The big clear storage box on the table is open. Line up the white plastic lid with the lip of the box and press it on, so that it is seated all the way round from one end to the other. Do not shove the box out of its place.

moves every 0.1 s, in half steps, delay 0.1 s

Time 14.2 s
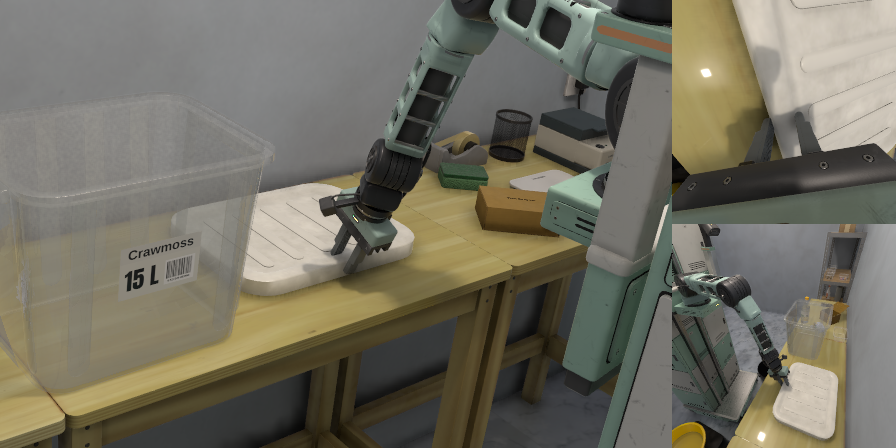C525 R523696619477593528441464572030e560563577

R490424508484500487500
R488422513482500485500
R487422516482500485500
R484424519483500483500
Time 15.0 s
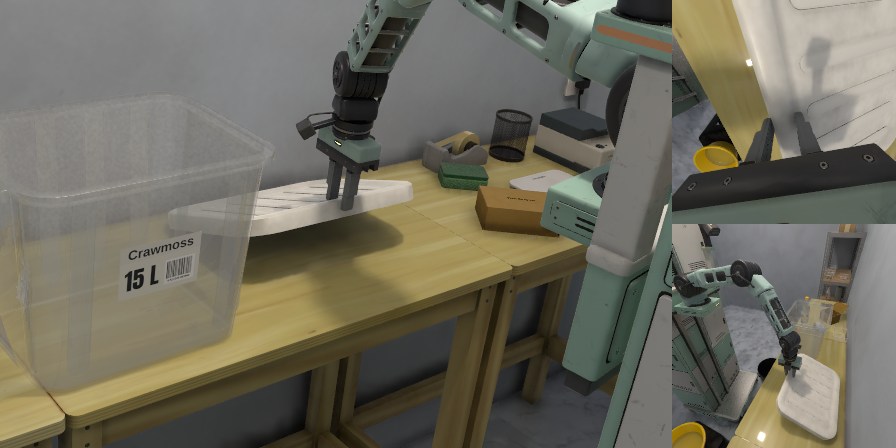C525 R518670624499600502437498577030e542553564

R476440526484500487500
R480448520488500490500
R485456516491500493500
R493462509
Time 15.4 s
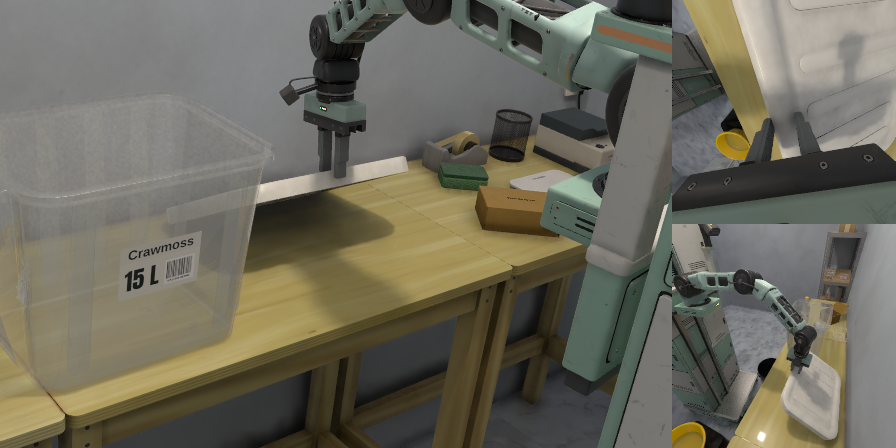C525 R514660629509599489437514577029e542562566

R495470504497500497500
R499480498
R499492498
hold
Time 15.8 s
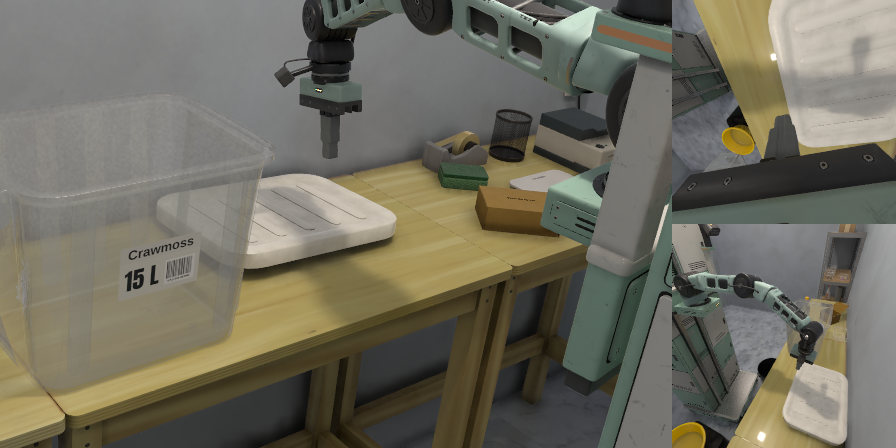C525 R513654631511598486438518576000e543565567

hold
R501496497
hold
R501500497
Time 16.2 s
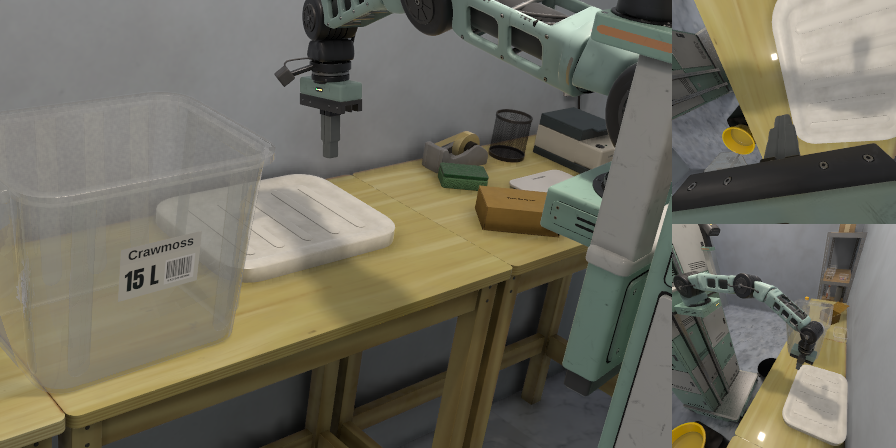C525 R513654631511598486438518576000e543565567

R501512497e500516500
R501526497e500530500
R501540497e500544500
R499550496e500552500
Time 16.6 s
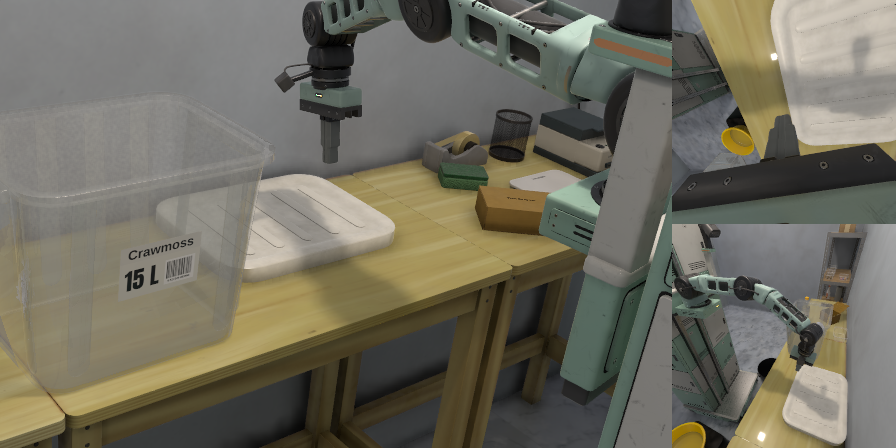C525 R513657631511598487438518576000e543567567

R499556496e501558502
R501556497e501558502
R501548497e500552500
R501548497e500552500
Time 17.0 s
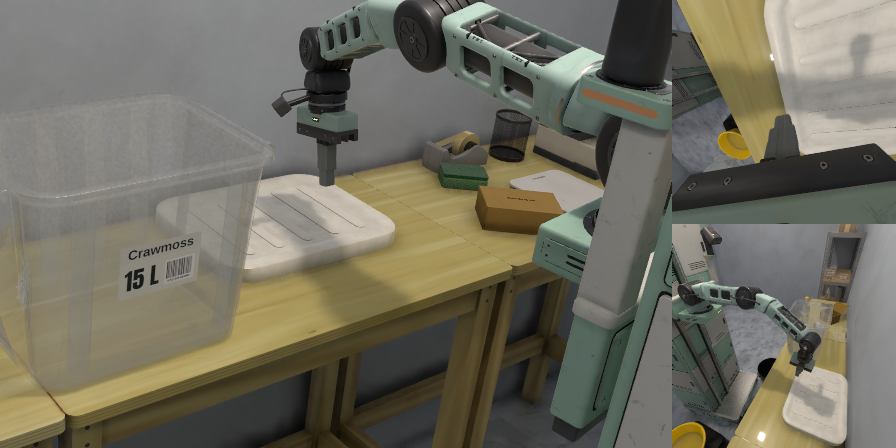C525 R513668631511598487438518576000e543578568

R499548498e500554500
R501548497e500552500
R501546497e500550500
R500546496e500550500
